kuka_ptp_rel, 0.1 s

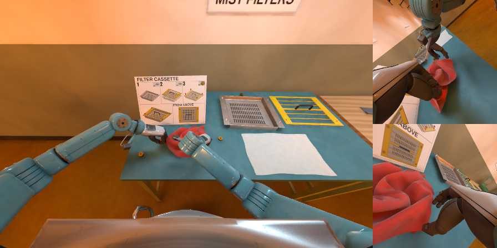R joints 23 1 -49 92 -22 -104 85, 428 -77 57, 1 0 -100, 72 -70 1, 56, tips 15 11 124, 21 82 125, 4 82 125. L joints 40 41 -55 95 81 -52 -41, 440 123 102, 4 -13 -99, -28 95 -14, 0, tips 14 -39 125, 19 -49 125, 5 -47 126. Torso joints 445. Base. Head 0 50. Camera 107 0 637, 64 0 -77, 0 -100 0

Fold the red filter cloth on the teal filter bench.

R: PTP_REL {A1 0.01, A2 0.17, A3 0.13, A4 0.44, A5 0.07, A6 -0.26, A7 -0.24}
R: GRIP(56.4)
L: PTP_REL {A1 2.03, A2 0.13, A3 -0.14, A4 -0.01, A5 0.26, A6 0.18, A7 2.52}
